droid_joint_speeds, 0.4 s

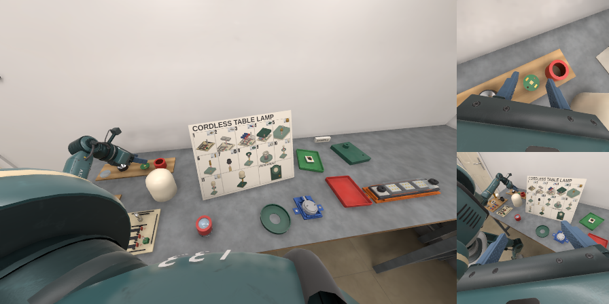R joints -23 69 59 134 -45 76 -34, 288 -244 396, 28 84 -47, 96 -29 6, 110. L joints -8 40 43 87 -119 77 -41, 391 603 72, 62 -7 -78, -11 -99 1, 57. Torso joints 382. Base. Head 24 42. Camera 106 34 557, 68 30 -67, 41 -91 0

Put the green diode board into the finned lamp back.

[0.00, 0.00, 0.00, 0.00, 0.00, 0.00, 0.00, 0.00, 0.02, -0.02, -0.04, -0.04, -0.02, -0.05, -0.03, 0.49, 0.000, 0.000, 0.000, 0.000, 0.00, 0.00]
